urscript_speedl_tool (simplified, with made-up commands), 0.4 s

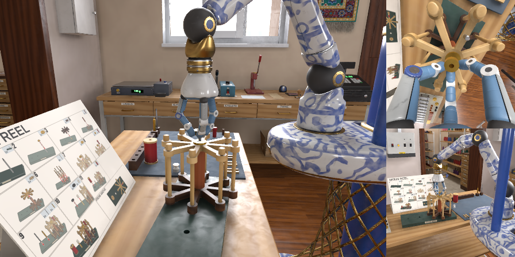R 16 198 641, 0 100 1, 96 0 -28, 15, tips 0 -18 145, 21 11 145, -4 3 144. Base. Camera 405, 0 28 96, 100 0 0

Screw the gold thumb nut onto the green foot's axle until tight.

speedl(in_tool([-0.007, 0.008, 0.000, 0.00, 0.00, 0.00]), a=5)
rq_move(255)
set_thumb([0.000, 0.000, 0.000])
set_index([0.000, 0.000, 0.000])
set_middle([0.000, 0.000, 0.000])
set_base([0.000, 0.000, 0.000])
